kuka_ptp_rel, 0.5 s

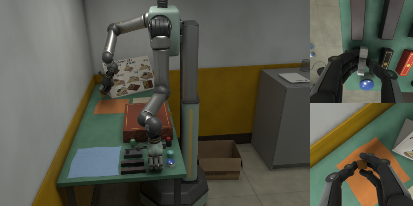R joints 79 14 -118 99 -76 -42 -58, 509 -127 130, 44 -25 -86, -51 -86 0, 17, tips 0 -16 144, 23 5 147, 0 18 147, -23 0 144. L joints -1 2 72 90 53 -92 -31, 116 610 23, -1 0 -100, 7 -100 0, 13, tips 0 18 145, 23 -12 146, 0 -13 146, -23 -14 147. Torso joints 910. Base. Camera 79 1654 858, 2 -91 -42, -100 -1 -4

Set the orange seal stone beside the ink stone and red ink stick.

R: GRIP(1.7)
L: GRIP(20.6)
L: SET_thumb({thumb_x 0.0, thumb_y 20.9, thumb_z 6.8})
L: SET_index({index_x 0.0, index_y -16.9, index_z 5.2})
L: SET_middle({middle_x 0.0, middle_y -11.8, middle_z 2.7})
L: SET_ring({ring_x 0.0, ring_y -14.0, ring_z 3.6})
